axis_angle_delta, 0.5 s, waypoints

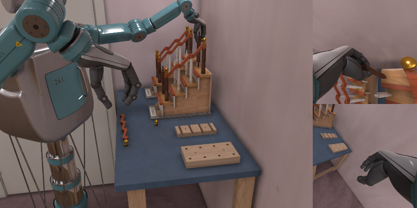R 550 -359 1361, 3 7 -100, 71 70 7, 25, tips 15 27 124, 24 67 126, 7 67 126. L 509 672 1284, 0 0 -100, -47 -88 0, 14, tips 15 -31 124, 24 -60 125, 7 -61 126. Base. Camera 825 -829 1597, -33 84 -42, 94 35 -4

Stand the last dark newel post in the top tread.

right position: 0.0 0.0 -0.1; gripper: 2.5; thumb: 0.0 0.0 0.0; index: 0.0 0.0 0.0; middle: 0.0 0.0 0.0
left position: 0.1 0.3 -1.2; rotation: -0.60 -0.49 -0.64 0.7; gripper: 0.0; thumb: 0.1 -1.5 -0.5; index: -0.1 0.7 -0.2; middle: -0.1 0.8 -0.3
base: 0.0 0.0 0.0
